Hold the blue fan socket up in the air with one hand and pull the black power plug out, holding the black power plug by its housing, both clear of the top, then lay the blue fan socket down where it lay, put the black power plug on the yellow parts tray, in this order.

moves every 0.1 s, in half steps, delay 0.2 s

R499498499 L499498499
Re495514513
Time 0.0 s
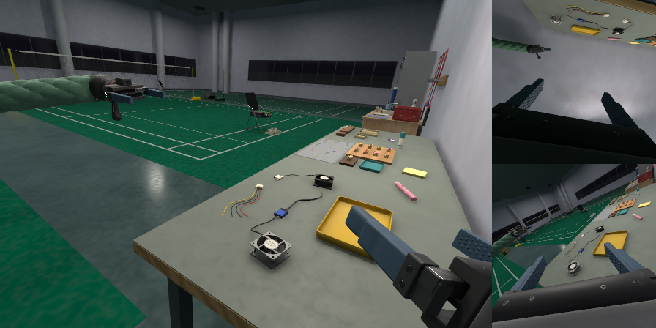C519 R542531300492507599598520507110e465525149 L427517434588507453547490588110e273523391

Re479532527
R497496500e467546541
Re465548545
Re464548549
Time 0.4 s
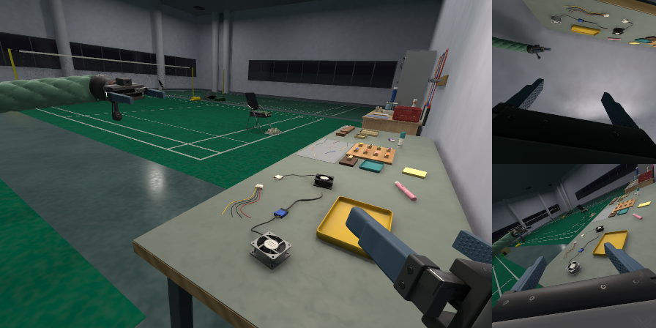C519 R542531299492507599598520507110e460530153 L427517434588507453547491588110e273523391

Re464546552
R499498499e465548556
Re466546558
Re466544561
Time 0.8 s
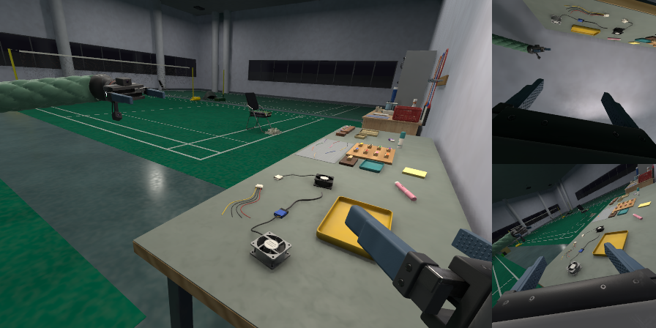C519 R542531300492507599598520507110e451541163 L427517434588507453547491588110e273523391

Re467542565
Re478528547
hold
hold
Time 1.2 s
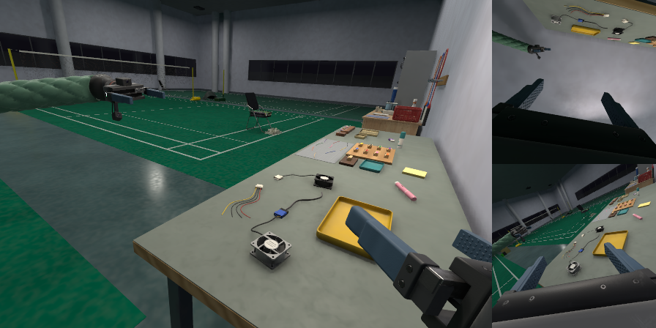C519 R542531300492507599598520507110e444549175 L427517434588507453547491588110e273523391

hold
hold
R498500504499498499500 L512502489507504502500
R499502511496496496495 L526508479514506503494
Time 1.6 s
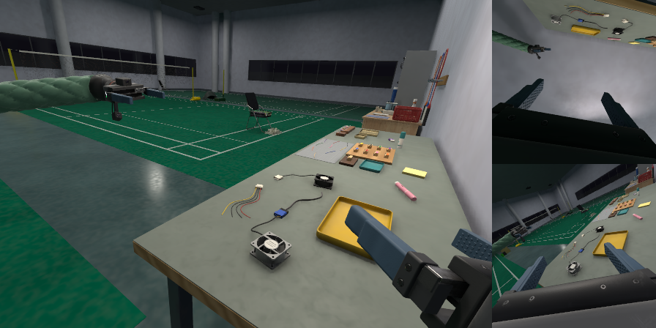C519 R542531300492507599598520507110e444549175 L427517434588507453547491588110e273523391

R501504516495494494500 L541516471524510505500
R501506516495494494491 L548520464528512507490
R500508521492492491500 L556522460531514507500
R500508524491490490496 L557524459532514509496
